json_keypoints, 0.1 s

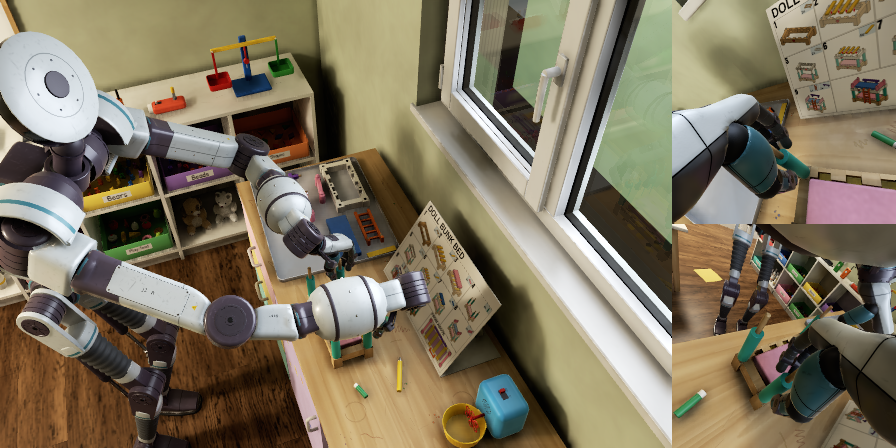R 799 -101 132, 0 -1 -100, -84 54 0, 36, tips 21 30 153, 34 86 155, 9 86 155. L 709 105 135, 0 -1 -100, -58 -82 1, 36, tips 22 -30 153, 34 -85 154, 9 -86 154. Base. Camera 843 -1106 1564, -8 70 -71, 100 6 -5
{"right": {"points": [799.5, -99.8, 252.0, 822.3, -115.9, 132.0, 775.7, -85.8, 131.9], "thumb": [21.5, 30.1, 153.1], "index": [33.8, 85.7, 154.8], "middle": [8.6, 86.2, 154.7]}, "left": {"points": [708.9, 105.3, 254.9, 692.4, 82.0, 135.1, 724.7, 127.4, 134.7], "thumb": [21.6, -29.6, 153.3], "index": [33.8, -85.2, 154.2], "middle": [8.6, -86.3, 154.4]}, "base": [0.0, 0.0, 0.000]}

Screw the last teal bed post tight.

{"right": {"points": [798.4, -100.5, 251.0, 817.0, -114.0, 131.0, 778.6, -89.2, 130.9], "thumb": [21.5, 36.0, 153.1], "index": [33.8, 79.7, 154.8], "middle": [8.6, 81.2, 154.7]}, "left": {"points": [709.7, 103.8, 253.9, 696.2, 85.0, 134.0, 722.6, 122.2, 133.8], "thumb": [21.6, -36.6, 153.3], "index": [33.8, -80.2, 154.2], "middle": [8.6, -80.3, 154.4]}, "base": [0.1, 0.1, 0.000]}
